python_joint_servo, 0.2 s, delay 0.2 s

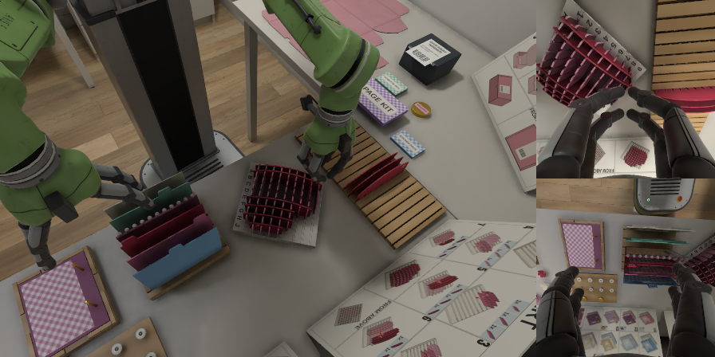R joints 19 -26 88 47 128 138 19, 453 -323 230, 0 0 -100, 0 100 0, 126, tips 18 -74 147, 18 74 147, -18 74 147, -18 -74 147. L joints -15 -4 59 36 32 -103 -53, 545 73 108, 10 -3 -99, 18 98 -1, 3, tips 18 10 146, 18 -9 146, -18 -9 146, -18 9 146. Torso joints 837. Base. Camera 737 -251 654, -38 35 -86, 62 78 4
right.servo_j([0.326, -0.461, 1.530, 0.813, 2.227, 2.408, 0.330])
right.gripper.move(0.126)
right.move_thumb(0.018, -0.074, 0.147)
right.move_index(0.018, 0.074, 0.147)
right.move_middle(-0.018, 0.074, 0.147)
right.move_ring(-0.018, -0.074, 0.147)
left.servo_j([-0.262, -0.066, 1.030, 0.628, 0.559, -1.796, -0.932])
left.gripper.move(0.003)
left.move_thumb(0.018, 0.010, 0.146)
left.move_index(0.018, -0.009, 0.146)
left.move_middle(-0.018, -0.009, 0.146)
left.move_ring(-0.018, 0.009, 0.146)
torso.move(0.837)
base.move(0.000, 0.000, 0.000)

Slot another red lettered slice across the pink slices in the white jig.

left.servo_j([-0.102, -0.030, 0.949, 0.694, 0.622, -1.830, -1.729])
left.gripper.move(0.006)
left.move_thumb(0.018, 0.011, 0.147)
left.move_index(0.018, -0.011, 0.147)
left.move_middle(-0.018, -0.011, 0.147)
left.move_ring(-0.018, 0.011, 0.146)
